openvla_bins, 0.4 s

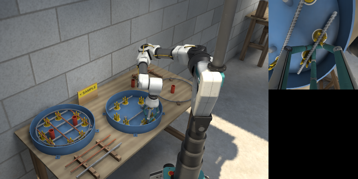R 88 198 1563, -11 77 63, 72 49 -48, 0, tips 0 -4 199, 5 3 199, -3 4 199. Base. Camera 1073, 4 -82 -57

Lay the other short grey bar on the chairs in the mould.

128 128 128 128 128 128 9 128 108 133 148 139 134 107 141 134 128 128 128
